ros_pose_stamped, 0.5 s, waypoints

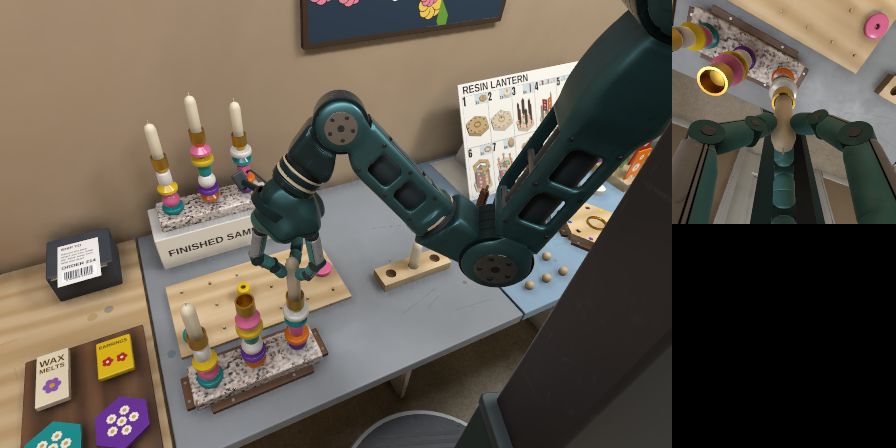R 150 336 241, 0 -1 -100, 31 -95 1, 15, tips 0 -16 151, 13 8 151, -14 8 151. Base. Camera -283 315 730, 73 -7 -68, -7 -100 3
pose: {position: {x: 0.1498, y: 0.3356, z: 0.2412}, orientation: {x: 0.988, y: 0.157, z: 0.001, w: 0.005}}
gripper: {position: 0.0147}
thumb: {thumb_x: 0.0000, thumb_y: -0.0161, thumb_z: 0.1510}
index: {index_x: 0.0132, index_y: 0.0076, index_z: 0.1511}
middle: {middle_x: -0.0136, middle_y: 0.0078, middle_z: 0.1512}
base: {forward: 0.0000, left: 0.0000, turn_left: 0.000}

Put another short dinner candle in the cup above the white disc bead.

pose: {position: {x: 0.1497, y: 0.3358, z: 0.2252}, orientation: {x: 0.988, y: 0.157, z: 0.002, w: 0.005}}
gripper: {position: 0.0003}
thumb: {thumb_x: 0.0000, thumb_y: 0.0009, thumb_z: 0.1420}
index: {index_x: -0.0068, index_y: -0.0054, index_z: 0.1381}
middle: {middle_x: 0.0064, middle_y: -0.0062, middle_z: 0.1372}
base: {forward: 0.0000, left: -0.0001, turn_left: 0.000}
